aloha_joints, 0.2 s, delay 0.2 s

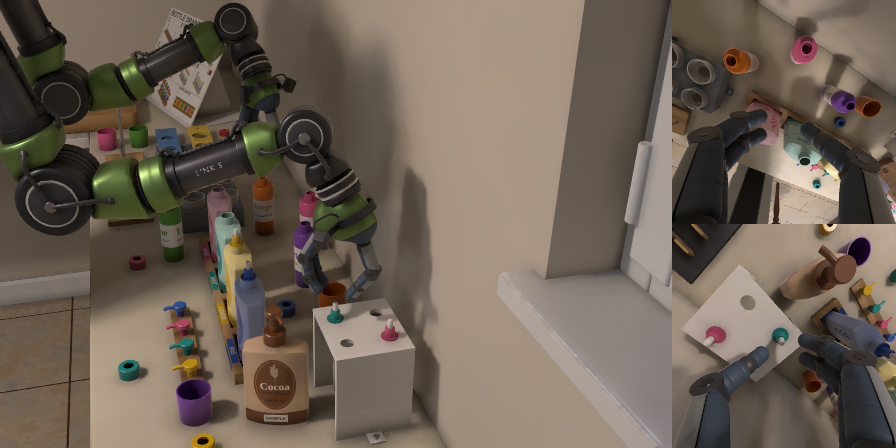R joints 13 12 97 -13 -78 -157, 556 -345 203, -9 7 -99, -80 59 12, 31, tips 0 -25 145, 12 24 147, -12 23 147. L joints -4 10 104 35 -93 126, 541 123 240, 0 0 -100, 40 -92 0, 37, tips 0 27 145, 12 -26 146, -12 -26 146. Torso joints 837. Base. Camera 281 -1305 812, 25 86 -45, 96 -27 0
[-0.076, 0.181, 1.819, 0.605, -1.617, 2.207, 0.29, 0.000, 0.027, 0.145, 0.012, -0.026, 0.146, -0.012, -0.026, 0.146, 0.218, 0.203, 1.698, -0.232, -1.365, -2.736, 0.25, 0.000, -0.025, 0.145, 0.012, 0.024, 0.147, -0.012, 0.023, 0.147, 0.837, 0.000, 0.000, 0.000]

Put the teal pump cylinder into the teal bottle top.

[-0.076, 0.181, 1.820, 0.604, -1.617, 2.207, 0.29, 0.000, 0.027, 0.145, 0.012, -0.026, 0.146, -0.012, -0.026, 0.146, 0.219, 0.193, 1.631, -0.236, -1.290, -2.718, 0.20, 0.000, -0.022, 0.145, 0.012, 0.021, 0.146, -0.012, 0.021, 0.146, 0.837, 0.000, 0.000, 0.000]
